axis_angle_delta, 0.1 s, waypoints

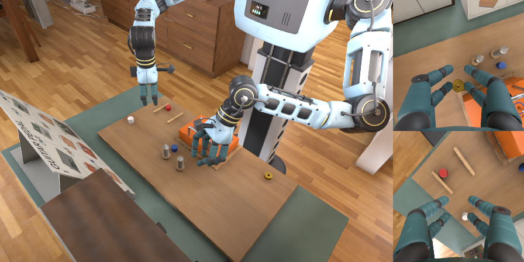R 445 -220 112, -1 1 -100, 65 76 0, 34, tips 19 -25 131, 19 25 131, -19 25 131, -19 -25 131. L 516 95 113, 40 -14 -90, -35 -94 0, 18, tips 19 17 131, 19 -17 131, -19 -19 131, -19 18 132. Base. Camera 875 367 665, -54 -46 -71, -68 73 5

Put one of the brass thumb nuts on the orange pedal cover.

right position: 0.0 0.0 0.0; gripper: 3.3; thumb: 0.0 0.0 0.0; index: 0.0 0.0 0.0; middle: 0.0 0.0 0.0; ring: 0.0 0.0 -0.1
left position: -6.6 -7.2 4.6; rotation: 0.05 0.01 -1.00 8.8; thumb: 0.0 0.0 0.0; index: 0.0 -0.1 0.0; middle: 0.0 0.3 -0.1; ring: 0.0 -0.4 -0.1
base: 0.0 0.0 0.0
